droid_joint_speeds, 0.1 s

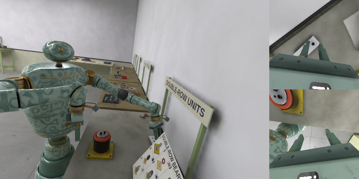R joints 107 38 -93 112 136 -110 52, 423 -143 241, 0 0 -100, 84 -54 0, 75. L joints 71 27 -53 46 83 -85 24, 683 320 85, 33 -7 -94, -20 -98 0, 30. Torso joints 369. Base. Camera 912 -508 667, -47 83 -29, 84 52 13

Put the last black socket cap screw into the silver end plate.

[0.00, 0.00, 0.00, 0.00, 0.00, 0.00, 0.00, 0.32, 0.00, 0.00, 0.00, 0.00, 0.00, 0.00, 0.00, 0.72, 0.000, 0.000, 0.000, 0.00]
